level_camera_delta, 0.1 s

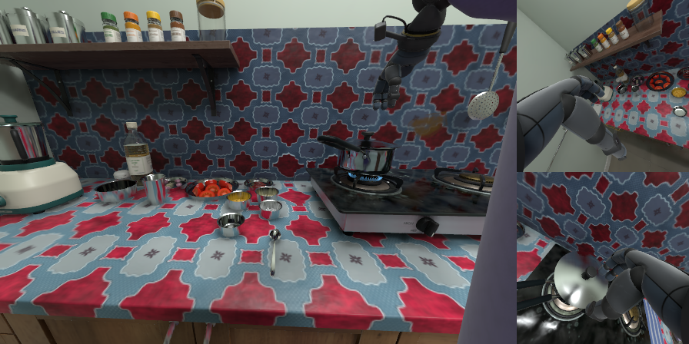R 321 -36 467, 1 100 -1, 30 1 96, 53, tips 16 6 105, 26 74 107, 7 74 107. L -144 -361 159, -4 100 4, 68 5 -73, 83, tips 17 11 104, 26 -92 107, 7 -92 107. Camera 291, 0 30 95, 100 0 0

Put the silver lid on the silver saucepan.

R496491480499500500501t500500500i500501501m500500499 L500500500
